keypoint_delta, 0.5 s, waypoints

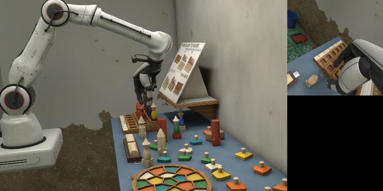R -17 276 1457, 0 100 1, -45 -2 89, 23, tips 22 35 176, 22 98 178, 9 62 105, -14 57 94, -30 55 84. Base. Camera 433, -1 17 99, 100 8 0

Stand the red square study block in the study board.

R563512397491499500512500498t500499500i500499500m500500500r500500500l500500500 B500500500
